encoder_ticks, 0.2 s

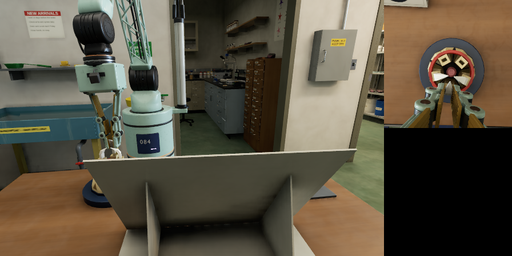R joints 9 23 131 6 23 -6, 585 -73 161, 6 3 -100, -15 -99 -4, 13. Torso joints 155. Camera 1265 103 399, -95 12 -29, 13 99 -2
2150,2311,3541,2117,2305,1983,13,155

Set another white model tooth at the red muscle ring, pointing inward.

2150,2319,3544,2122,2294,1978,0,155
